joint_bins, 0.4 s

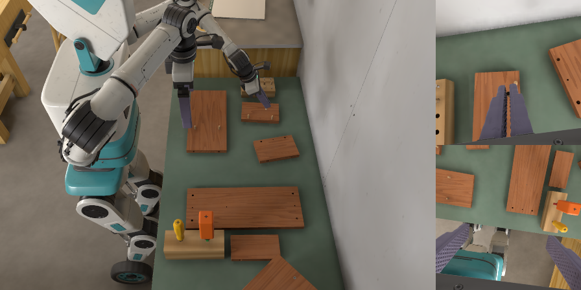R joints 155 31 -114 94 -36 102 -123, 342 -148 457, 0 0 -100, 0 -100 0, 128. L joints 100 37 -117 90 -109 53 64, 625 210 96, 48 1 -88, 0 -100 0, 6. Torso joints 369. Base. Camera 420 -864 1180, 0 62 -78, 100 -1 -1

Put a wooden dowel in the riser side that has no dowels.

128 128 128 128 128 128 128 255 108 68 134 79 130 130 143 0 129 128 128 128
